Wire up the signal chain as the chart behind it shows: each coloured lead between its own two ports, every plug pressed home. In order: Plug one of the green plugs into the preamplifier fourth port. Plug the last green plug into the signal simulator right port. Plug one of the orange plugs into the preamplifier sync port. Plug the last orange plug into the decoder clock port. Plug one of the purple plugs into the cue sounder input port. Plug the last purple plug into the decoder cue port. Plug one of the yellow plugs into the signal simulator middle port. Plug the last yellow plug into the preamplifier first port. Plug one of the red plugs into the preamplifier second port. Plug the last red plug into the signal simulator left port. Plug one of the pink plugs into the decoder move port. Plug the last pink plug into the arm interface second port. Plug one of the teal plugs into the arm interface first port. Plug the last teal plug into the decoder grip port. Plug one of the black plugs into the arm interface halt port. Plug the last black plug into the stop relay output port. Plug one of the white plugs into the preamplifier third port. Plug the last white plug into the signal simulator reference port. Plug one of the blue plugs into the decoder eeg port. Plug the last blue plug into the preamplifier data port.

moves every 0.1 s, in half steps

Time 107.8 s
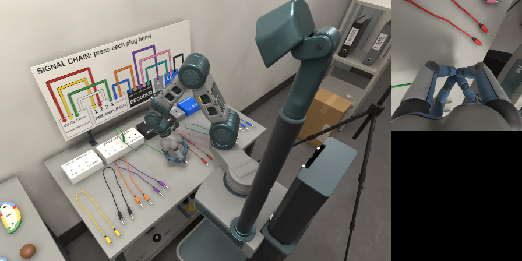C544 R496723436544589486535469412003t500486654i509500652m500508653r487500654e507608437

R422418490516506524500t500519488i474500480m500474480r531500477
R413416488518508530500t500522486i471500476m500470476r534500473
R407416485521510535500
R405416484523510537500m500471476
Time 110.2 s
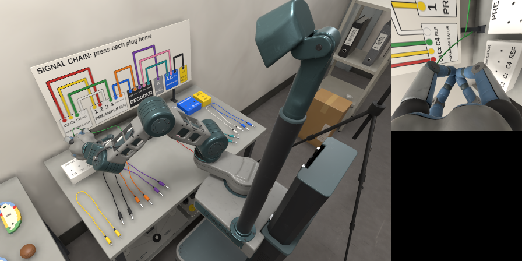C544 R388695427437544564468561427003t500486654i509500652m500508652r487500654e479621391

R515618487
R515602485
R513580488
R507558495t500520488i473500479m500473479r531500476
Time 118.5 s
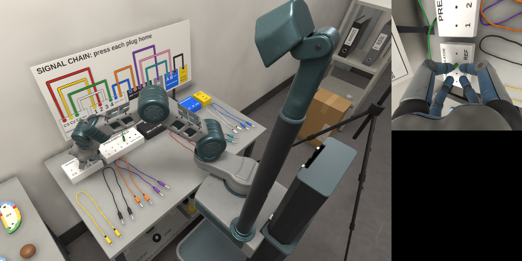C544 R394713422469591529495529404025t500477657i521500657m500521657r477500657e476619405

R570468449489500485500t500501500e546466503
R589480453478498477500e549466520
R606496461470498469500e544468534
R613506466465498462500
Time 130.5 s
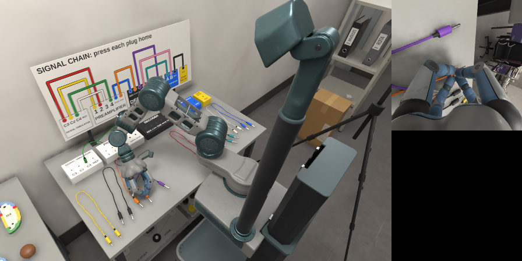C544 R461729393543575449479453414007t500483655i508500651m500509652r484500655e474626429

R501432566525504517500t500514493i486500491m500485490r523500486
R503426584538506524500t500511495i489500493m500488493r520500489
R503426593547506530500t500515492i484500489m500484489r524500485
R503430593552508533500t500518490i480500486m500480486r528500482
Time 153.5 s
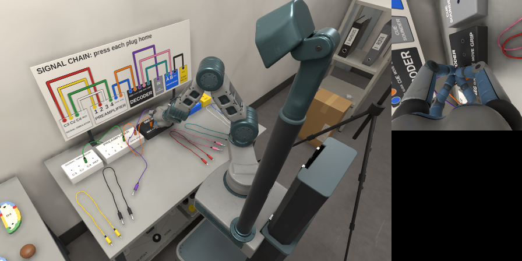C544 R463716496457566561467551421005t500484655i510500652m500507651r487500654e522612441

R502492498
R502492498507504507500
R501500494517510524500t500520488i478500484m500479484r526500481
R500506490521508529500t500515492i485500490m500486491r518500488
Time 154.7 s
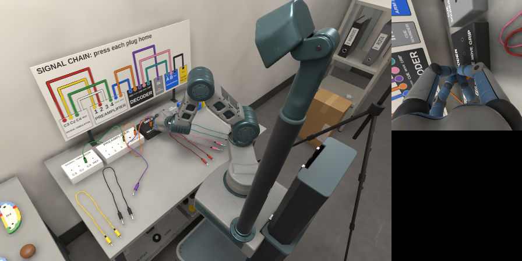C544 R463716495451553570455554428005t500488658i514500658m500511658r487500658e513619435

Rt500505500i495500500m500494500r506500500
R498502500t500506499i494500499r507500499
R493506494496502501500i493500499
R482512486489502502500t500507497i492500496m500490495r510500495
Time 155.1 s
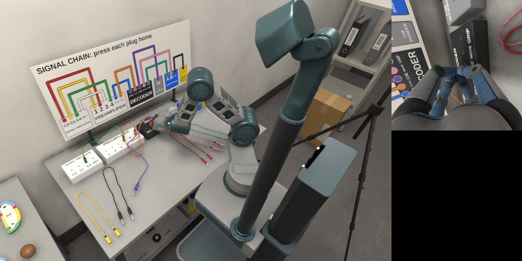C544 R462717494452554569455552428002t500490659i512500659m500510660r488500660e513619435

R470520477482504500500i492500496e485490501
R458528465475504501500i492500496r510500495e477488501
R438534446469504504500i492500496m500493496e470488498
R409544416458498504500t500514492i481500489m500482490r521500488e464492495
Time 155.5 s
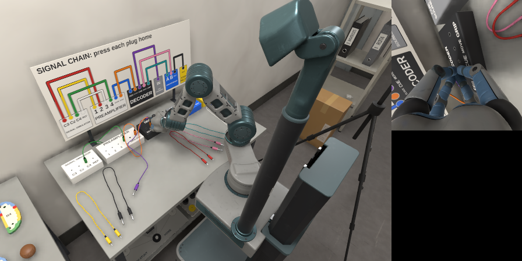C544 R460720492457563564446539425000t500490659i513500659m500506657r488500660e510616436

R377556374451490502500t500524484i466500476m500468477r537500474e450492486
R490506500500500498500t500532476i455500461m500458462r548500459 B500500500
R490504498m500458463
Ri456500462
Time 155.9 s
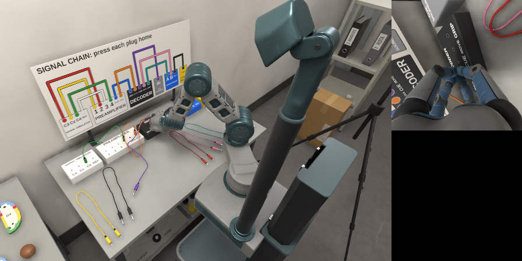C544 R460720492458563565444539427000t500492658i511500658m500505657r489500659e511616436

Rr546500460
Rt500530478
R491502494t500529478i457500463m500460464r545500461
R497500495t500519486i469500476m500472477r533500474
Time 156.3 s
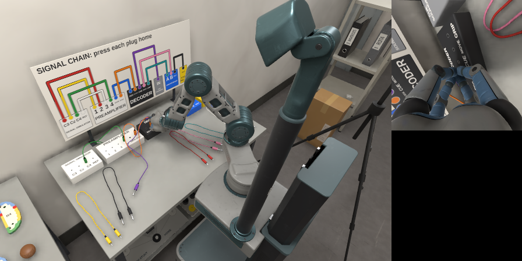C544 R460720493458564565445539426000t500492657i511500658m500506657r489500659e511615437

R505494497t500500496i493500493m500497494r508500492
R513484497t500487500i509500499m500514500r491500498
R518472493t500487501i510500500m500515501r490500499
R521462488
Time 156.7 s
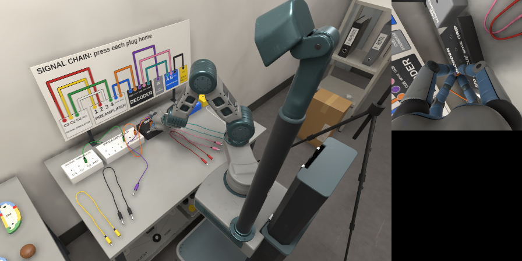C544 R463716491457564564446539425018t500480657i519500657m500517657r482500657e515612436

R521454478e554468487
R527446459e572470476
R535440440e588470469
R538438424e599478465
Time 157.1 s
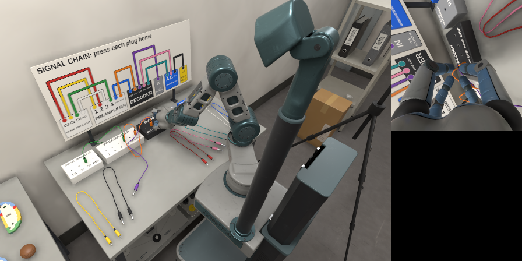C544 R469704481457564564446539425024t500478658i522500658m500521657r479500658e530606432

R535438421e590478470
R530444433
R518456453
R509476475
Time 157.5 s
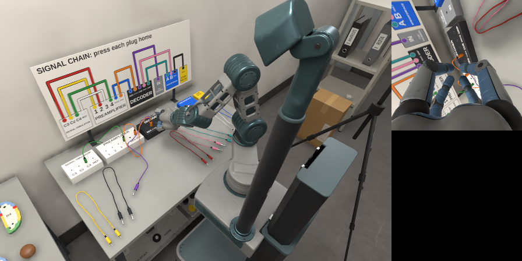C544 R474693469457564564446539425024t500478658i522500658m500521657r479500658e546601428

hold
R500500500
hold
hold
hold
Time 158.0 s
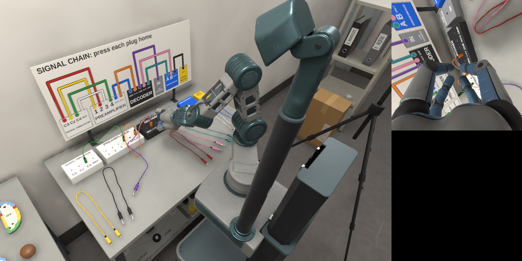C544 R475693469457564564446539425024t500478658i522500658m500521657r479500658e547601427

R498504500498500500500
R496512497494502499500
R493520496490504498500
R491528496489506496500
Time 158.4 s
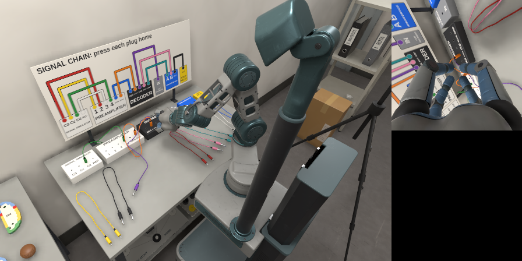C544 R474696468459567562445536425024t500478658i522500658m500521657r479500658e545601428

R489534492485506495500e470500506
R486540487481506494500e465498509
R483544484477508493500e463500509
R482548480473510490500e462502508
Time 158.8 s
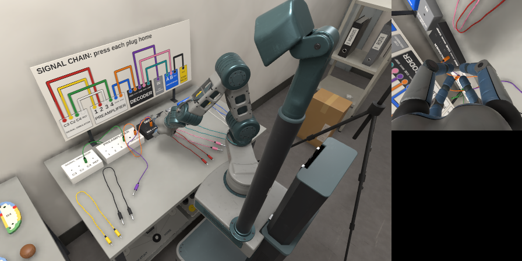C544 R471705465466577553442527423024t500478658i522500658m500521657r479500658e538601429

R481548474469512490500e457502510
R478548467467512491500e454502507
R476546460467512491500e452502506
R477544454465512491500e450504506
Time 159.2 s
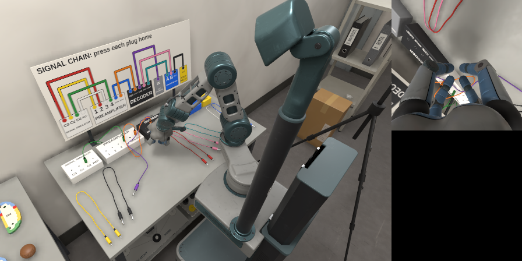C544 R466716457476590536436514424024t500478658i522500658m500521657r479500658e528602430

R474540448463512490500e450504506
R473536443463512490500e448504504
R472528439463512492500e448506504
R471522435461512492500e451506502
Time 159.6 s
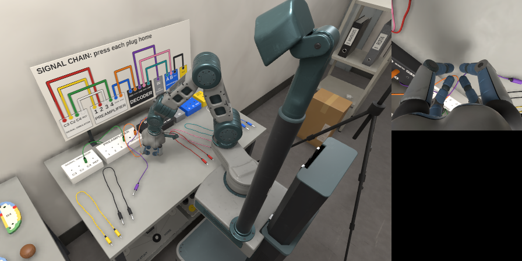C544 R461723444485598513430498429024t500478658i522500658m500521657r479500658e517603431

R469514432461512492500e451506500
R468508430463510492500e453506499
R469500430464510495500e458504497
R473494433464510495500e462504498
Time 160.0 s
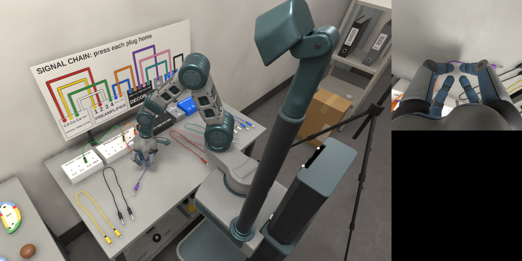C544 R454724428490599487424484437024t500478658i522500658m500521657r479500658e507604430

R475490436466508495500e466506497
R474486439468506497500e468506495
R477482444472506498500e473504494
R480480449474504499500e476504495
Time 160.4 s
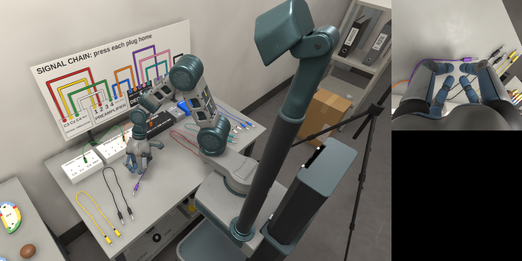C544 R449721415491594467420473446024t500478658i522500658m500521657r479500658e501605429

R483480456476504499500e480504496
R486480460478504499500e484506497
R488482467482502500500e487504495
R491484474486500499500e489504496
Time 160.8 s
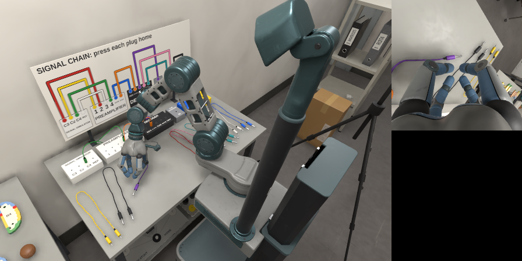C544 R446716407490588454419466452024t500478658i522500658m500521657r479500658e497606428

R494488480490500500500e492502498
R497490487492502500500e496502499
R498494491
hold
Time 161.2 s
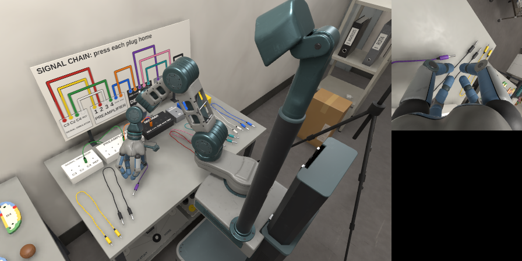C544 R445715404490586450419464454024t500478658i522500658m500521657r479500658e496606427

hold
hold
R506516501494500501500
R510536500487500501500
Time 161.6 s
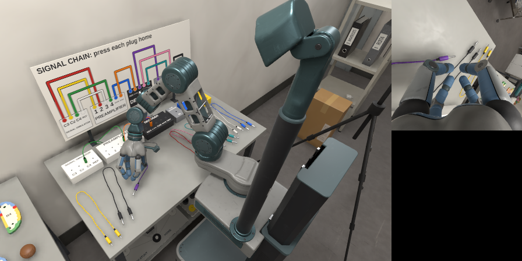C544 R446717404490584447419462455024t500478658i522500658m500521657r479500658e495607428

R514552501481500504500
R516556499476500505500
R514556501478500506500
R510550500483500505500
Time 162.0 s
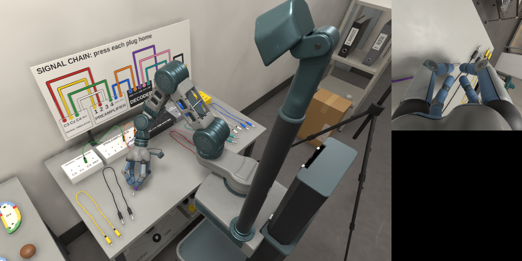C544 R449728403487575435421453461024t500478658i522500658m500521657r479500658e488616440

R506540499489500502500
R502530500
R502516500
hold
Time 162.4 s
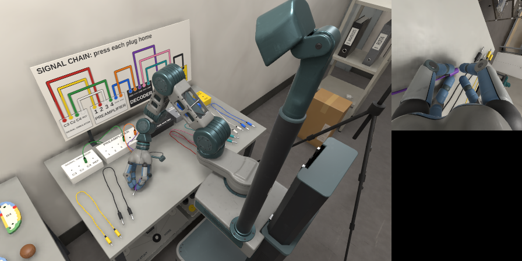C544 R449733403487573433421451463022t500480657i522500658m500521657r480500657e484622445

Rt500501500i494500498m500496499r503500499
R500506500t500506497i486500494m500487494r511500495
Rt500511494i479500489m500480490r519500490
Rt500511494
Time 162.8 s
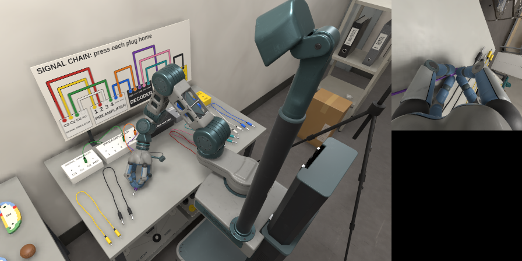C544 R449733403487573433421451463009t500482655i510500653m500510653r482500656e484622445

Rt500510496i491500495m500491495
Rt500509496r516500492
Rt500516491i482500488m500482488r526500484
Rt500524485i472500478m500472478r537500473
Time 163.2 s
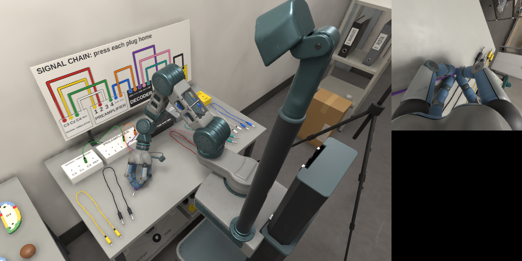C544 R449733403487573433421451463008t500483655i509500652m500509652r483500656e484622445

Rt500524484i472500477m500472477r537500472
Rt500524485r537500472
R500502500
hold
hold
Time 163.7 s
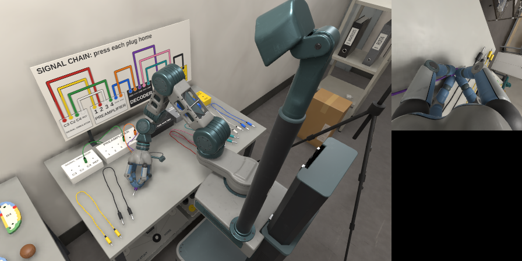C544 R449733403487573433421451463007t500483655i508500652m500509652r483500655e484623445

R502478502504498503500
R503450507506494509500
R503418505512484521500t500519489i478500484m500478484r531500479
R503396505520472533500t500514493i486500490m500485490r524500485
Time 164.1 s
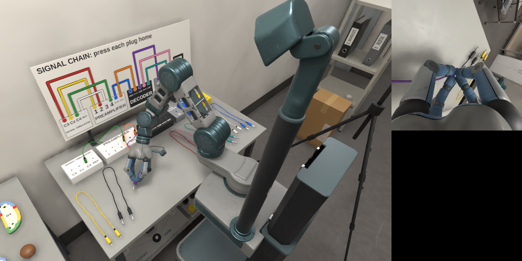C544 R450721405484576437430446453007t500483655i508500652m500509652r483500655e491614441

R502380502528466541500t500510496i491500494m500490494r519500490
R502370500532464543500t500513493i486500491m500486491r523500486
R502368498534462544500t500517491i482500488m500482488r527500483
R500368500537462540500t500520488i478500484m500478484r531500479
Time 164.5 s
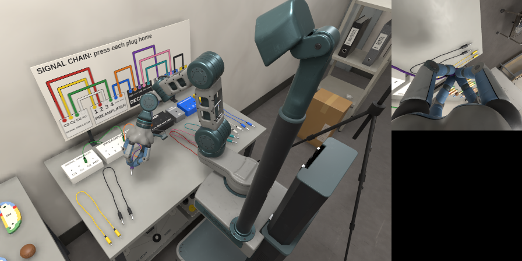C544 R450694405474583451464444425008t500483655i508500652m500510652r483500656e516599425

R500368500539464539500t500522487i475500481m500475481r534500475
R500366500541464537500t500524484i472500477m500472477r537500471
R500366498544466534500t500524485e591510447
R500366498546466532500
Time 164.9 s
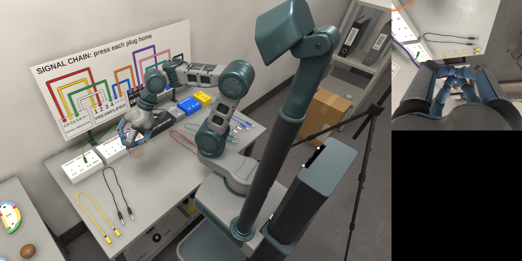C544 R450666406461587470497466406007t500483655i508500652m500509652r484500655e539599412

R498368498549468531500t500524485
R498368498551472529500
R498366498554474527500
R498366498554476525500
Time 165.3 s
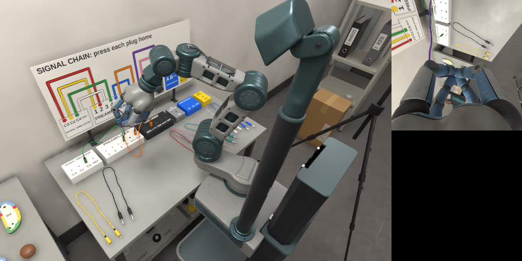C544 R449638406447584493521505402007t500483655i508500652m500509652r484500655e550603404

R502366500552482523500
R509368504551486519500
R534372513544494513500
R554386525535502509500
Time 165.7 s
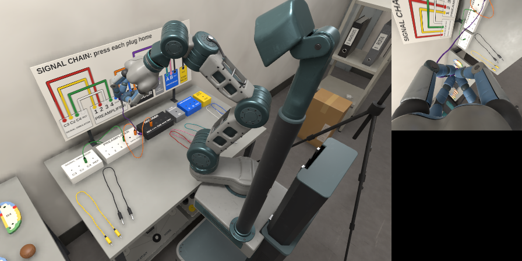C544 R453611408437576515526539412007t500483655i508500652m500509652r484500655e550605388

R544426525521504506500
R520468512
R502492502
Rt500519489i478500484m500478484r531500479
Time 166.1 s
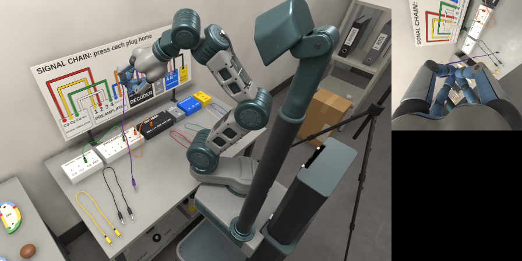C544 R458604411436574521524545414007t500483655i508500652m500509652r484500655e550605386

Rt500514492i485500490m500485490r524500485
Rt500509496i492500495m500492495r517500491
Rr517500491
Rm500491495
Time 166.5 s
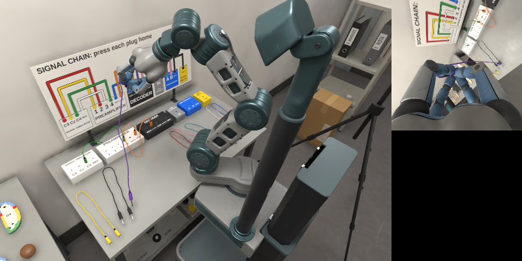C544 R458604411436574521524545414009t500482656i509500652m500510652r483500656e550605386

hold
hold
hold
hold
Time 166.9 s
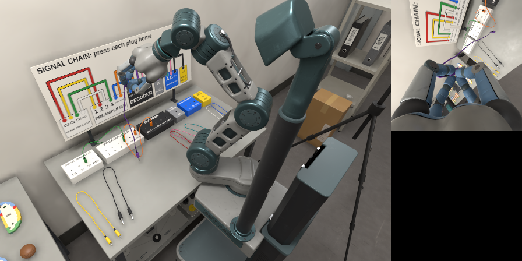C544 R458604411436574521524545414009t500482656i509500652m500510652r483500656e550605386

hold
hold
hold
hold
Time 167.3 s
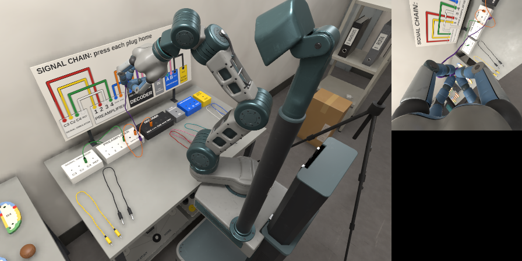C544 R458604411436574521524545414009t500482656i509500652m500510652r483500656e550605386

hold
hold
hold
hold
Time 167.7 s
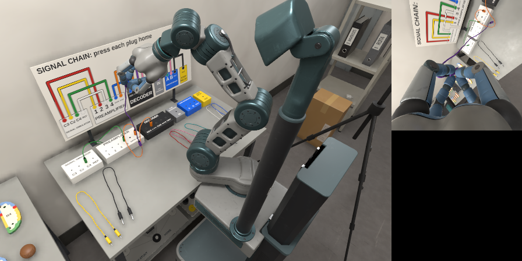C544 R458604411436574521524545414009t500482656i509500652m500510652r483500656e550605386

hold
hold
hold
hold
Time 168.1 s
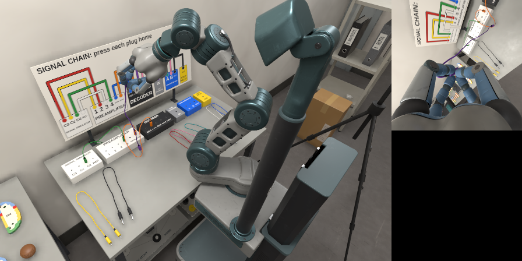C544 R458604411436574521524545414009t500482656i509500652m500510652r483500656e550605386

hold
hold
hold
hold
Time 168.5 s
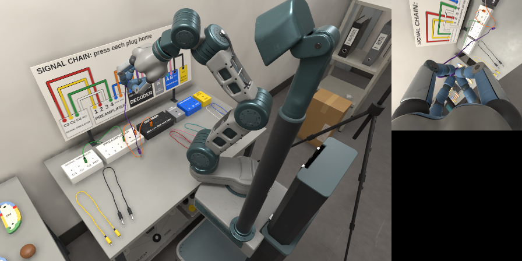C544 R458604411436574521524545414009t500482656i509500652m500510652r483500656e550605386

hold
hold
hold
hold
